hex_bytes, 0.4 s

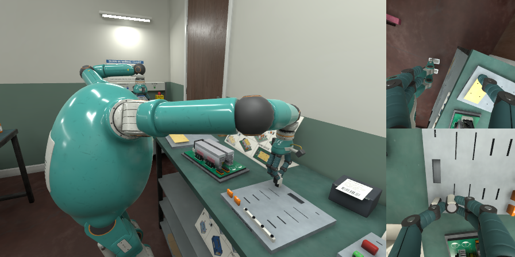R 337 386 647, 1 100 0, -88 1 -47, 14, tips 0 -16 145, 12 15 147, -12 16 147. L -327 262 1216, -1 100 -1, 73 1 68, 105, tips 0 62 145, 12 -61 147, -12 -61 147. Base. Camera 482, 1 31 95, 100 -2 0

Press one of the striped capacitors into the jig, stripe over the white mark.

26C9167CC8027EC747FFF800800800800800800800800800800800800800800800294800800800800800800800800800800800800
